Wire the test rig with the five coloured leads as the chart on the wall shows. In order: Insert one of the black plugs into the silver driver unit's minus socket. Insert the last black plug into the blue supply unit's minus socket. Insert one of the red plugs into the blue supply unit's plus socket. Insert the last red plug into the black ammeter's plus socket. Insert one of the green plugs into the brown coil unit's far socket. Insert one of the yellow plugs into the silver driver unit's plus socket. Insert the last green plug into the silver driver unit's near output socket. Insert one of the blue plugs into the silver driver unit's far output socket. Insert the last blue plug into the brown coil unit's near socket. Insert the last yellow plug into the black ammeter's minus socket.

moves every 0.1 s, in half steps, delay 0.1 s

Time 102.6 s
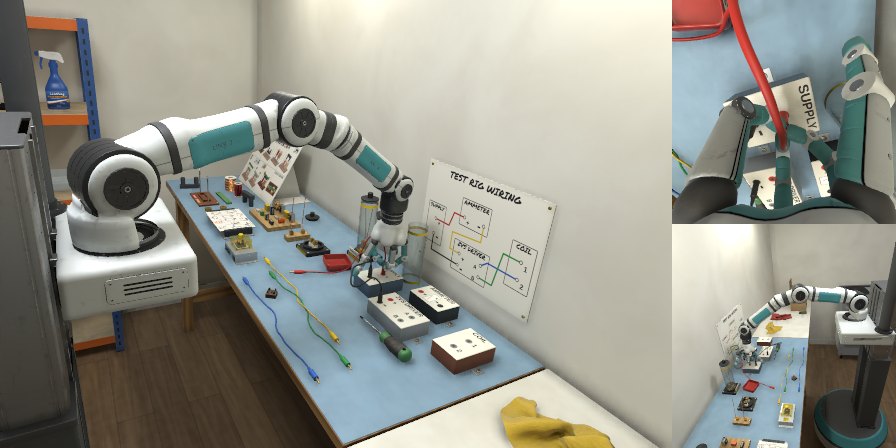C521 R545650558498600509574508433002t500490632i593470643m506507631r494506632l406469644e479539494

hold
hold
R497520497t500514490i501500500m492490491r509491491l494498496
R497504497t500505495i510497494m497497496r504498496l489496492
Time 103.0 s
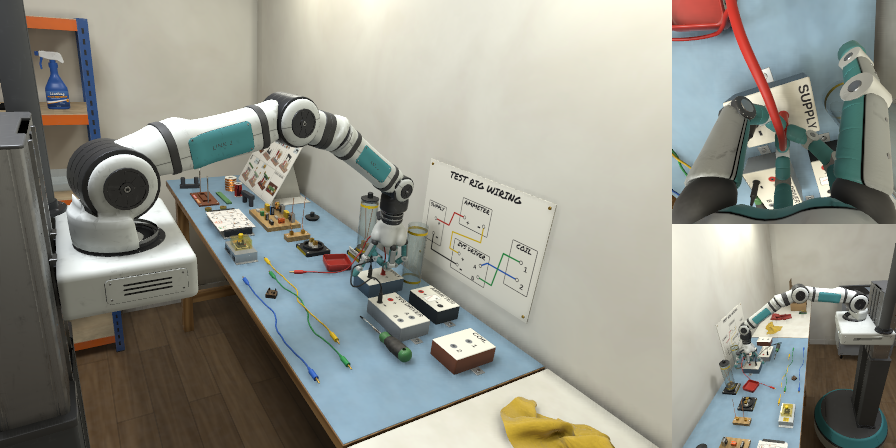C521 R545650558498600509574508433002t500490632i590470645m506507631r494506631l406469644e480540494

R497502497t500496499i515495491m503505500r498506500l484495487
R497500497t500498501i518494487m501503501r499504501l485495488
R497486497t500494502i515495489m503506502r497507502
R497470497t500492502i506498495m505507503r494510503
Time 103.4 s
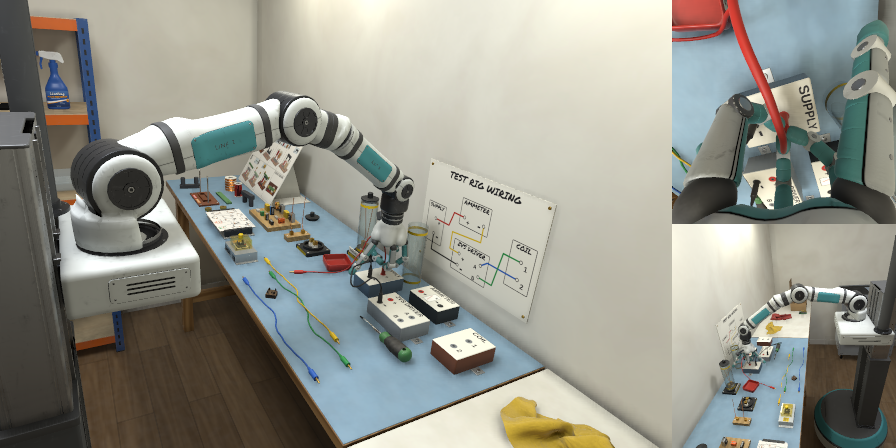C521 R545650558497600508574508433007t500488632i607465635m507509631r493508631l394466635e479539493

R497448497t500490500i504499497m506508501r493510501l494498494
R496426498t500490500i503499497m507509500r493509500l496499496
R495400497t500490500m507509500r494509500
R492384496t500492500m506507500r495506500l498499498
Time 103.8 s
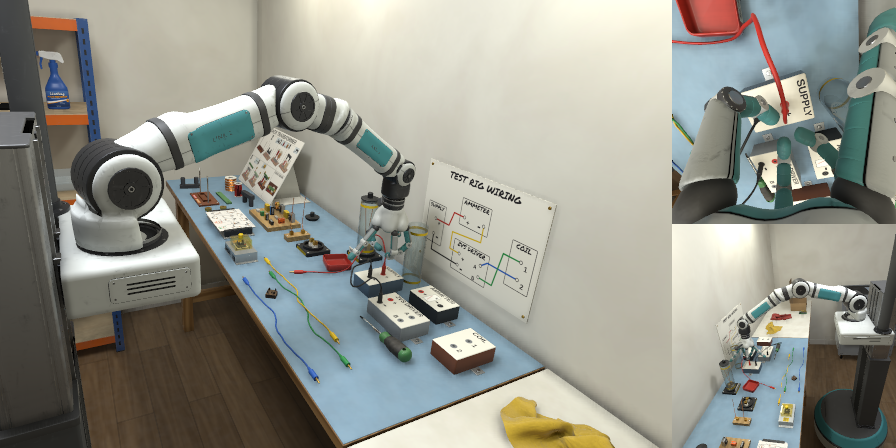C521 R544637558497600509574508433030t500477632i611464631m513518632r486519632l390464632e478531492

R484378500i503499497r497504500
R471384503500496500500
R458406506500468497500l496499496
R450430505501438494500
